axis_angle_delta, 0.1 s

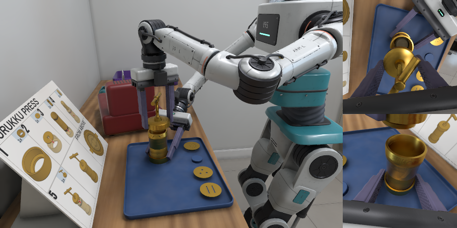R 533 202 24, 36 77 -53, 90 -43 -1, 69. L 529 231 157, 0 0 -100, -87 -50 0, 74. Base. Camera 477 911 461, 1 -92 -38, -100 0 -3

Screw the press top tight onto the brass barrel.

right position: 0.0 0.0 0.0; rotation: -0.63 -0.78 0.02 0.2; gripper: 5.9
left position: 0.5 -2.5 -0.9; rotation: -0.27 -0.25 -0.93 1.1; gripper: 6.8
base: 0.0 0.0 0.0
